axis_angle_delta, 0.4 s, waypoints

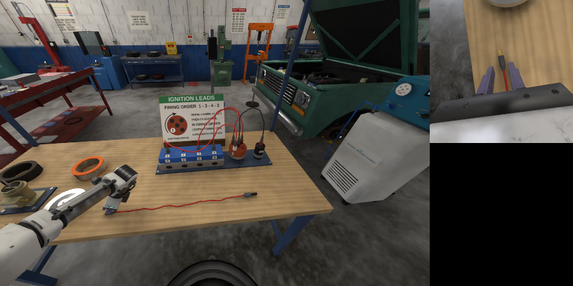R 589 432 56, -6 56 -83, 99 11 0, 30. Base. Camera 256 -3 653, 79 -3 -62, -4 -100 0

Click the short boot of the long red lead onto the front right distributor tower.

position: -0.1 2.0 -3.8; rotation: -0.07 0.12 -0.99 0.4
base: 0.0 0.0 0.0
